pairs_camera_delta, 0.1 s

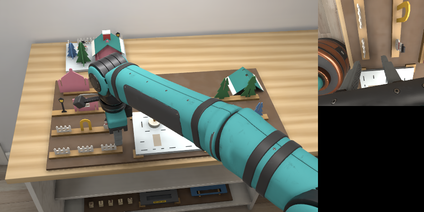R -119 78 974, -3 68 74, -27 -72 65, 44. Camera 841, 3 -68 -73

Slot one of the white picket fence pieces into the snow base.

position x=-21 y=+24 z=+2 rotation rx=-0.6 ry=+5.2 rz=+6.1
